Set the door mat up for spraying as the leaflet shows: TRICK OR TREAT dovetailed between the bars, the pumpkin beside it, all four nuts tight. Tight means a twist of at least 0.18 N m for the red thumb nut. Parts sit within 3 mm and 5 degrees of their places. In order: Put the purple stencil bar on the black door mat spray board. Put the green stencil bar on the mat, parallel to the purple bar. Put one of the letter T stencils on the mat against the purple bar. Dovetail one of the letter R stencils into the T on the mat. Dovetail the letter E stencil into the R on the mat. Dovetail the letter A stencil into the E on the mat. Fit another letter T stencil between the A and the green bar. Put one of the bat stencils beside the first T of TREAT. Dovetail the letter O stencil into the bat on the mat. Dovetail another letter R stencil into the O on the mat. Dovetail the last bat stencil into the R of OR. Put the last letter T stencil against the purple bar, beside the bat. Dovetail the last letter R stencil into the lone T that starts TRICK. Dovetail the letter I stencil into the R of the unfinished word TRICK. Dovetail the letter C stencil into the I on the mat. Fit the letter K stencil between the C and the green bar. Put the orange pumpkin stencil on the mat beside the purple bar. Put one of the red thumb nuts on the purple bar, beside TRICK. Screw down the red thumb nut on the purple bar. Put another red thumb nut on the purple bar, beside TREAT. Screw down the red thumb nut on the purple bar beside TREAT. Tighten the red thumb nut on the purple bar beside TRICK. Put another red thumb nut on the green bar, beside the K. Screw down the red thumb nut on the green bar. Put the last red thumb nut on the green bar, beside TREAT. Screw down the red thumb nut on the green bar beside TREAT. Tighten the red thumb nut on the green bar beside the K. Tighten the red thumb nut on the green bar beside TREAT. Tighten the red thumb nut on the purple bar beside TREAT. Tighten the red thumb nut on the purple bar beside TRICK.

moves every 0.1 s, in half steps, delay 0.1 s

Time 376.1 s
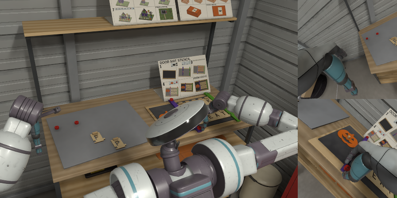C532 R589740566505600494437508577032t521532653i530584654m506585655e696683483 L389677447500600500566500425119t521514652i530370654m506370654e379700347

Rm500499500
hold
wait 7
R504504502508500505500e506496480
R507510503513496511500
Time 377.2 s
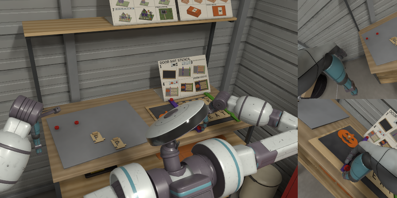C532 R589740567505600495437507577031t521532653i530584654m506584654e696683483 L389677447500600500566500425119t521514652i530370654m506370654e379700347

R505506501511472510500
R503502501503446505500
R501502502498432501500
R499500503498428501500
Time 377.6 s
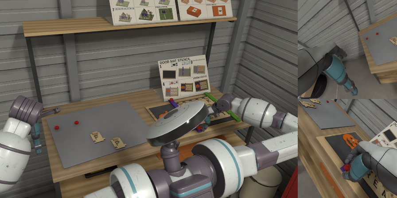C532 R590741567501600501418500558031t521532653i530583654m506584654e697681478 L389677446500600500566500425119t521514652i530370654m506370654e379700347

R499500503498424501500
R500500500497420499500
R498500501497426499500
R499500503498456501500
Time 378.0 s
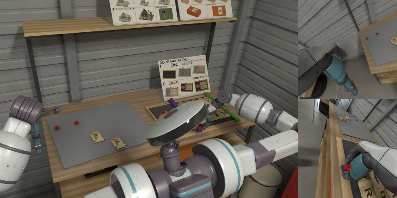C532 R590741567500600501400500505031t521532653i530584654m506584654e694687487 L389677447500600500566500425119t521514652i530370654m506370654e379700347

hold
R502500499499498498500
hold
hold
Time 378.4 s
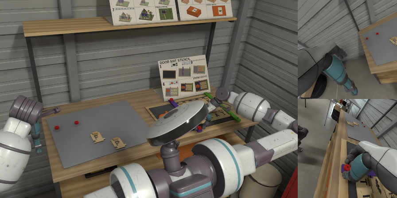C532 R590741567500600501400500492031t521532653i530584654m506584654e692690492 L389677447500600500566500425119t521514652i530370654m506370654e379700347

hold
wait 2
R498500501
R498500501500502500500t500503500i500498500m500498500
R498500501t500506500i500495500m500495500
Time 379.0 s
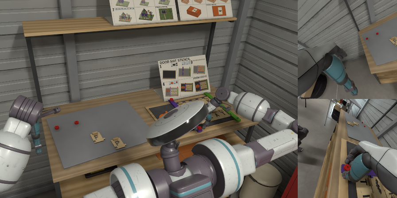C532 R590741567500600501400500492031t521532653i530584654m506584654e692690493 L389677447500600500566500425119t521514652i530370654m506370654e379700347

Rt500509500i500492500m500492500
Rt500505500
Rt500499500i500501500m500495500
Rt500502499i500498499m500501500
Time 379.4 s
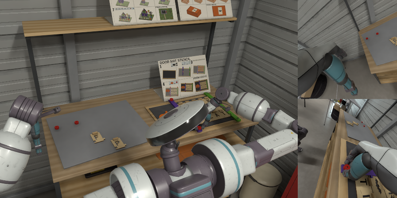C532 R590741567500600501400500493019t521538654i530578655m506576654e692690493 L389677447500600500566500425119t521514652i530370654m506370654e379700347

Rt501513497i500491498m500498499
Rt502523493i499485496m500495498
R500500500500504500500t503528490i499482494m500492497
R500500500500518500500
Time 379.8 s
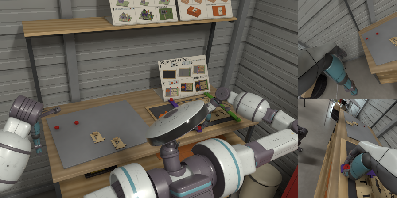C532 R590741567500600501400500494015t521540653i530578655m506573653e692690493 L389677447500600500566500425119t521514652i530370654m506370654e379700347

R498500501500532500500i499481493e510492475
R498500501500538500500t504526491m501495498
R498500501501540502500
R498500501503540501500
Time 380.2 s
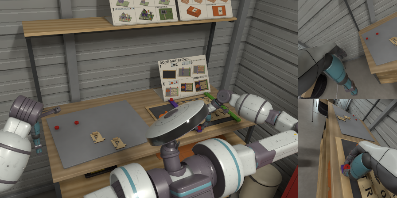C532 R590742567500600500401500517014t521540653i529577655m506572653e694688488 L389677447500600500566500425119t521514652i530370654m506370654e379700347

R498500501502538499500
R498500501500538500500
R498502501501538502500
R498502501503538501500t504525491i500483494m500496498
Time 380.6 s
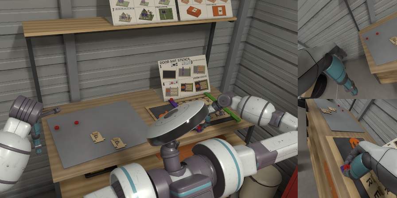C532 R590741567500600500410500545014t520540653i530577654m506572653e696684482 L389677447500600500566500425119t521514652i530370654m506370654e379700347

R498502501502540499500
R498502501500540500500e501494490
R498502501500538500500
R499502503502538499500
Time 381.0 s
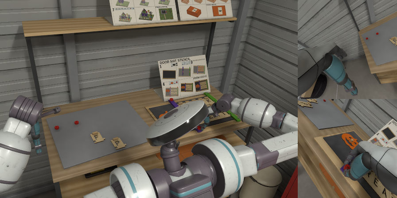C532 R590741567500600500427500568014t519540653i531576654m506573653e697681478 L389677447500600500566500425119t521514652i530370654m506370654e379700347

R499502503502540499500t506526491
R499502503502540499500
R499502503502538499500
R499502503500538500500
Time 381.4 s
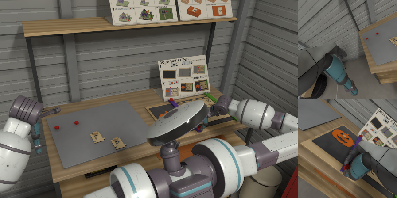C532 R590741567500600501450499587014t519540653i531576654m506573653e697680478 L389677447500600500566500425119t521514652i530370654m506370654e379700347

R499502503499538498500
R499502503501540497500
R499502503501540497500t507526491
R499500503501538497500
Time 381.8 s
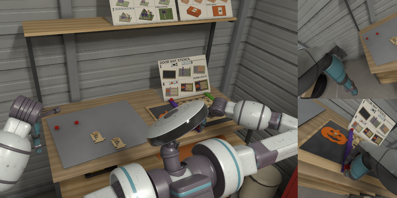C532 R590741567499600501477499597014t519540653i531576654m506573653e696681481 L389677447500600500566500425119t521514652i530370654m506370654e379700347

R499500503501538497500
R499500503499540498500
R499500503499536498500
R499500503501520497500
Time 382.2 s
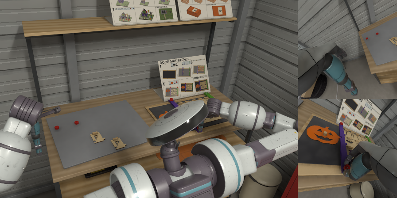C532 R590741567499600501505499600014t520540653i531576654m506573653e694686489 L389677447500600500566500425119t521514652i530370654m506370654e379700347

hold
hold
R500500500500500500500
Rt508526491
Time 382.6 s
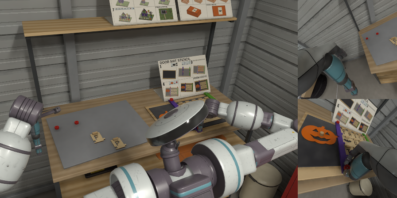C532 R589742567500600501511499599014t520540653i531576654m506573653e692688492 L389677447500600500566500425119t521514652i530370654m506370654e379700347

hold
hold
R500500500500500500500
hold
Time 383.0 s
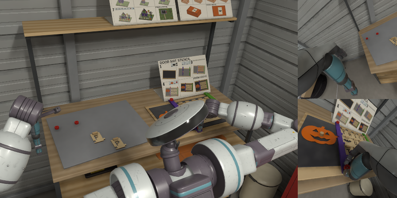C532 R590742567499600502511499599014t520540653i531576654m506573653e693687491 L389677447500600500566500425119t521514652i530370654m506370654e379700347

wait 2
Rt507522493i498486495
R499500503499500498500t503509497i499494498m500498499
R499500503498500497500t500499500i501500500m500501500
Ri501500500
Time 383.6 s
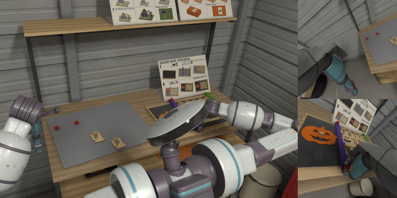C532 R590741567499600502511498599014t520539653i530576654m506573653e693687491 L389677447500600500566500425119t521514652i530370654m506370654e379700347

Ri500501500
Rt500501500i500501500m500502500
Rt501499500i500503500m500503500
Rt501495499i500507500m500508500
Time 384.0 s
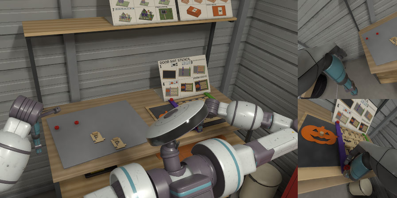C532 R589741567500600501511499599018t520537653i531577654m506574653e692688492 L389677447500600500566500425119t521514652i530370654m506370654e379700347

Rt502494499i499509500m500508501
Rt501496500i498509500
R500500500500498500500i498506500
R500500500500468500500i499504500
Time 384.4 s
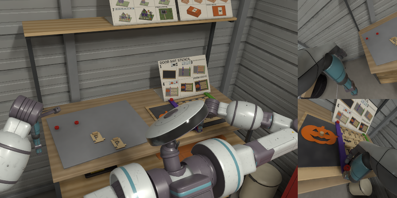C532 R589741567500600501511499599032t521532653i530586654m506582654e692688492 L389677447500600500566500425119t521514652i530370654m506370654e379700347

R500502500497432499500i500500501
R501502497497418499500t500501500
R502504499499422503500i500497500
R501504502499428503500
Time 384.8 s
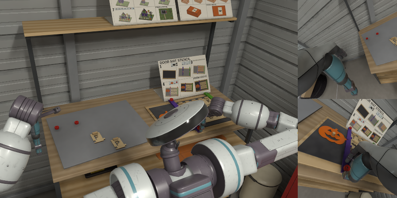C532 R589741567502600500471500596034t521532653i529589655m506583654e695681483 L389677447500600500566500425119t521514652i530370654m506370654e379700347

R501504502499430503500i501497500
R501502502499432503500i501498500m500501500
R500502500498434501500i501498500
R500502500498432501500
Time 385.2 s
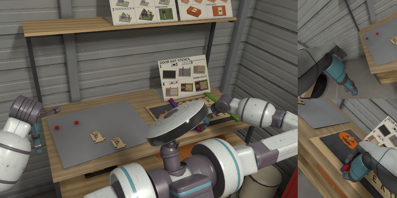C532 R590741567501600501427500568031t521532653i530585655m506583654e696678478 L389677447500600500566500425119t521514652i530370654m506370654e379700347

R500500500498430501500
R501500502497424499500i500499500
R499500503497414499500
R499500503498434501500
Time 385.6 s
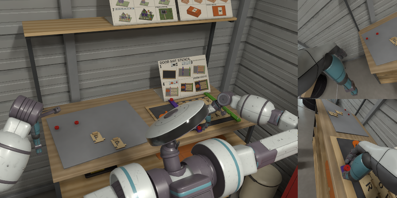C532 R590741567501600502403500522031t521532653i530584654m506584654e695684485 L389677447500600500566500425119t521514652i530370654m506370654e379700347

R501502502497472499500
R503500498497494499500
hold
hold
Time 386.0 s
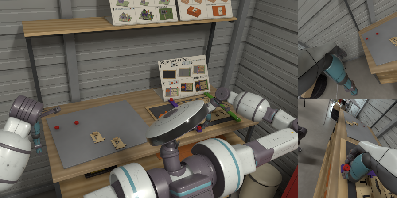C532 R590741567500600501400500493031t521532653i530584654m506584654e692688492 L389677447500600500566500425119t521514652i530370654m506370654e379700347

R499502503
hold
hold
R501502502499500498500
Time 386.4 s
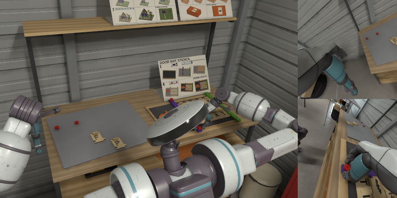C532 R590742568500600501400500493031t521532653i530584654m506584654e692689492 L389677447500600500566500425119t521514652i530370654m506370654e379700347

Rt500504500i500496500m500497500
Rt500507500i500493500m500493501
Rt500510500i500490500m500490501
Rt500504500i500495500m500494500
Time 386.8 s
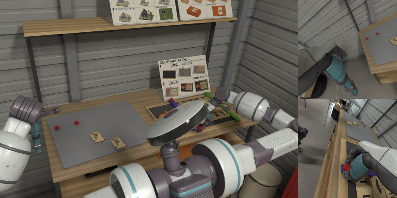C532 R590742568500600500400501493025t521536653i530580655m506581654e692689493 L389677447500600500566500425119t521514652i530370654m506370654e379700347

Rt500499500i500501500m500496500
Rt500504499i499496499m500500499
Rt501514496i499489497m500497499
Rt502524493i499482495m501494498
Rt503528490i500480493m501492497
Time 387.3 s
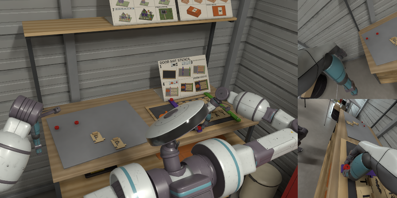C532 R590742568501600500400501493017t521538653i530578655m506574654e692689493 L389677447500600500566500425119t521514652i530370654m506370654e379700347

hold
R500502500500510500500t503526491i499480493
R500500500500526500500t503524492
R500500500502536499500i498481494m500495498
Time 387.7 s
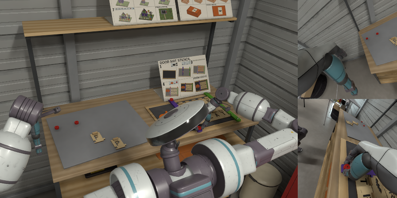C532 R590742568500600500400500496013t521540653i531577655m506572653e692688492 L389677447500600500566500425119t521514652i530370654m506370654e379700347

R500500500503538501500t504523492i499482494
R498502501501538502500t504521493i499483494m500496498
R498502501500538500500t504517495i499487496m500497499
R498502501500538500500t504516495i498488496m500498499
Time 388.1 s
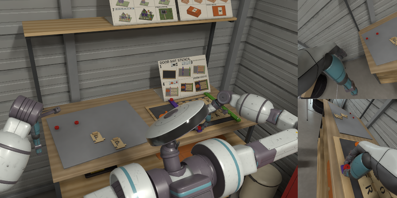C532 R590742568501600500403500523014t520540653i531576655m506572653e695683485 L389677447500600500566500425119t521514652i530370654m506370654e379700347

R498502501501538502500t504517495e508482471
R501502502503538501500t505519495i498487496m500497499
R501502502502538499500t507521494i498485495
R502502503502538499500t509522494m500495498
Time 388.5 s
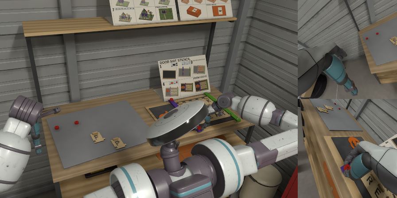C532 R590742567500600500413500549015t517539653i531576655m506573653e696679480 L389677447500600500566500425119t521514652i530370654m506370654e379700347

R501502506502538499500t511521494i498486495
R504502507502540499500t512521494i498487495
R504502507502542499500t513520494
R505502509502542499500
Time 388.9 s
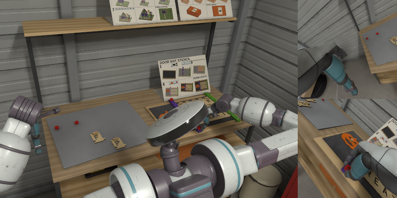C532 R589742567500600499429500570014t515539653i532574655m505574653e696675478 L389677446500600500566500425119t521514652i530370654m506370654e379700347

R505502509503540498500t514521494e501502502
R508500509503530498500t516523493
R509500511503518498500t516524493i496489496
R501502502500500500500t505522493m501490497
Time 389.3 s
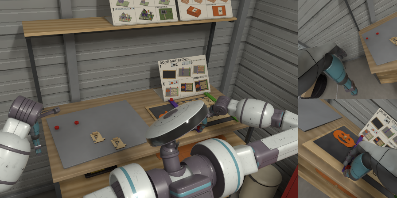C532 R589741567499600500448499585012t524541653i532570653m505575654e696675478 L389677446500600500566500425119t521514652i530370654m506370654e379700347

Rt500521493
Rt499520493m501490496
Rt498520493
hold
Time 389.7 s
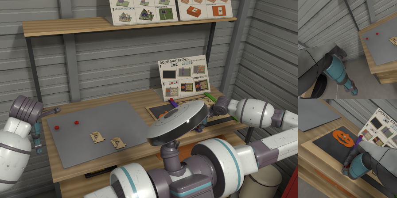C532 R589741567499600501448499585009t528542653i530570653m505574654e696675478 L389677447500600500566500425119t521514652i530370654m506370654e379700347

hold
Rt497519493i500492497m502491496
R504504502499508498500t496517494i500493497
R508504505499520498500t495517495i499494498m501492497
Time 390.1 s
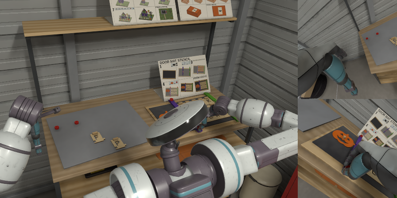C532 R589741567499600501448499586009t527542653i530570653m505574654e696675478 L389677447500600500566500425119t521514652i530370654m506370654e379700347

R510504505499530498500t495516495i499494498
R510504505499534498500t495517494m501490496
R510504505501536497500t496517494m501491496
R510504505501538497500t497516495i499495499
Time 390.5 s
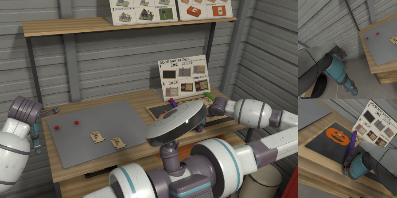C532 R588741567499600500467500594011t524541653i530570653m506576654e695676480 L388677446500600500566500425119t521514652i530370654m506370654e379700347

R510504505499538498500
R512504504500536500500t499518494m501487495
R512504504499536498500t500518494i499497498m500489496
R509504504499538498500
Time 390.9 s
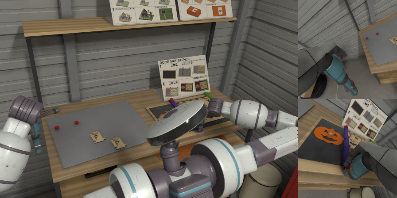C532 R589741567499600501493499600013t521540653i530569654m506578655e694679485 L389677447500600500566500425119t521514652i530370654m506370654e379700347

R508504502499530498500t502517495i499499499
R507504500499516498500t503519494
Rt504522494i500498500m501486495
Rt504522493i500497499
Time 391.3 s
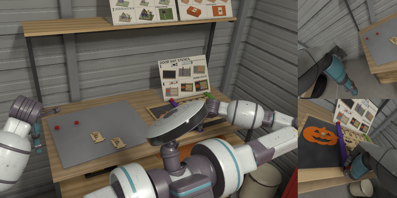C532 R589741568499600501509499600013t519540653i529569653m505578655e693684491 L389677447500600500566500425119t521514652i530370654m506370654e379700347

R504504500499502498500m501487495
Rt503519494i500498499
Rt500517495
R500500500500500500500
hold
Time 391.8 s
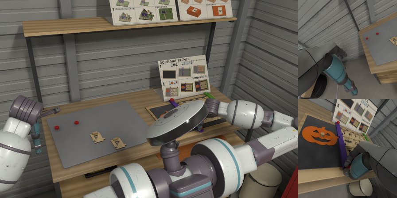C532 R590741568500600501510499599010t522542653i530568653m506578655e692684491 L389677447500600500566500425119t521514652i530370654m506370654e379700347

Ri500499500m501485493
hold
Rt500511497i500499500m501490496
R500502500t500503499i500500499m500498499
R500504500497500499500t500499500i500501500m500501500
hold
Rt500499500i500501500m500501500
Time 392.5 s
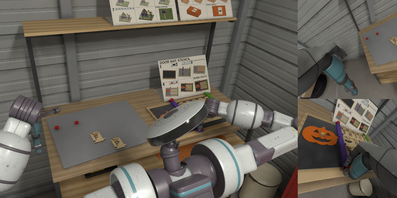C532 R590741568500600500510500600013t522541653i530569653m506579655e692684492 L389677447500600500566500425119t521514652i530370654m506370654e379700347

Ri500502500
Rt500497500i500504500m500504501
Rt500491499i500510501m500508500
Ri500511501m500509500
Rt499495500i500509501m500509500
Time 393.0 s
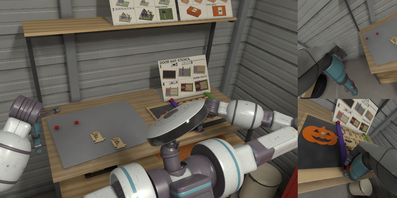C532 R590742568500600500510500600024t522535653i530576653m506583654e692685492 L389677447500600500566500425119t521514652i530370654m506370654e379700347

Ri500507502m500506501
Ri500506502
R500504500500490500500i500506501
R500504500500458500500i500506501m500500501
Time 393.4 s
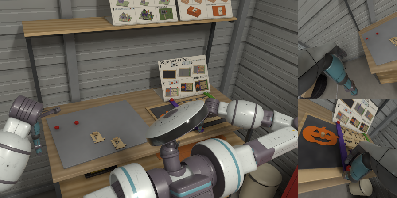C532 R589741568500600501509499600033t521532653i530581654m506590655e692684492 L389677447500600500566500425119t521514652i530370654m506370654e379700347

R500506500497430499500m500499500
R502506499498422501500i500504501m500498500
R501508497498426501500m500497500
R500506500498432501500m500496500
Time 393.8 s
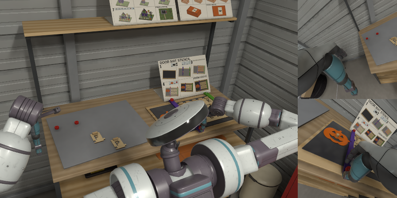C532 R590741567501600501462500592035t521532653i529586655m506589655e695675481 L389677447500600500566500425119t521514652i530370654m506370654e379700347

R499506503498436504500i501500501m500496500
R501506502498438504500i501499500m500497500
R500504500498436501500i500497499
R500504500498436501500t499501500
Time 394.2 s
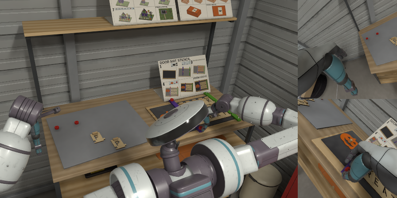C532 R590741567501600501424500564033t522531653i530586655m506583654e695672478 L389677447500600500566500425119t521514652i530370654m506370654e379700347

R499504503497432502500
R499502503497424499500t498502500m500502501
R499502503497426499500t498503499
R500502504498456501500m500503501
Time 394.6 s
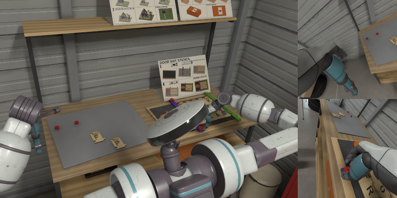C532 R590742567501600501402500517033t524530654i530584654m506583654e695680485 L389677447500600500566500425119t521514652i530370654m506370654e379700347

R501502506t495505499
Rt493506499m501500500
R498502501497498499500m500499500
Rt496506499
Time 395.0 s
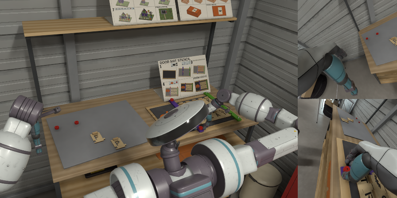C532 R590742567500600501400500505034t521530654i530584654m506585655e693684489 L389677447500600500566500425119t521514652i530370654m506370654e379700347

hold
Rt498507499
R502500503500498500500
R507498503503496501500
R508498502t499506498
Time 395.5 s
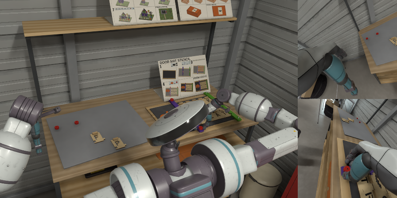C532 R591742567500600500400500504032t520531654i530584654m506584655e693684489 L389677447500600500566500425119t521514652i530370654m506370654e379700347

R508498502500498500500t500505498
R505500504500498500500t501504499m500497498
R502500503t501502500m500495498
Rt501501500
